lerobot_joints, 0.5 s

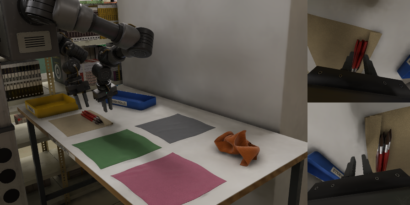R joints 68 13 -110 108 -56 -40 84, 394 -24 55, 20 24 -95, -98 0 -21, 19. L joints 56 25 -98 123 -71 -45 87, 317 92 58, 10 -24 -97, 99 0 11, 30. Torso joints 858. Base. Camera -282 -1322 514, 57 77 -29, 80 -60 -4
{"right_j1.pos": 68.0, "right_j2.pos": 12.6, "right_j3.pos": -109.9, "right_j4.pos": 108.3, "right_j5.pos": -56.4, "right_j6.pos": -39.9, "right_j7.pos": 84.3, "right_grip.pos": 18, "left_j1.pos": 55.8, "left_j2.pos": 24.5, "left_j3.pos": -97.7, "left_j4.pos": 122.8, "left_j5.pos": -71.3, "left_j6.pos": -45.0, "left_j7.pos": 87.3, "left_grip.pos": 27, "t1.pos": 857.9, "forward.pos": 0.0, "left.pos": 0.0, "turn_left.pos": 0.0}

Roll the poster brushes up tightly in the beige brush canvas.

{"right_j1.pos": 69.0, "right_j2.pos": 10.7, "right_j3.pos": -106.0, "right_j4.pos": 94.4, "right_j5.pos": -61.0, "right_j6.pos": -13.0, "right_j7.pos": 80.5, "right_grip.pos": 18, "left_j1.pos": 60.7, "left_j2.pos": 23.4, "left_j3.pos": -95.8, "left_j4.pos": 106.8, "left_j5.pos": -70.7, "left_j6.pos": -18.3, "left_j7.pos": 78.0, "left_grip.pos": 24, "t1.pos": 858.9, "forward.pos": 0.1, "left.pos": 0.0, "turn_left.pos": 0.0}
